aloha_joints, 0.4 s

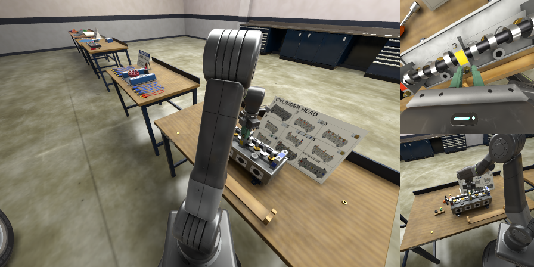R joints 23 32 84 0 64 -131, 484 -250 196, 0 0 -100, -95 -31 0, 21. Torso joints 453. Base. Camera -84 -3 703, 75 -1 -66, -2 -100 0
[0.402, 0.559, 1.470, 0.005, 1.109, -2.289, 0.19, 0.453, 0.000, 0.000, 0.000]

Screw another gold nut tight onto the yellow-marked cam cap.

[0.401, 0.560, 1.468, 0.006, 1.111, -2.298, 0.00, 0.453, 0.000, 0.000, 0.000]
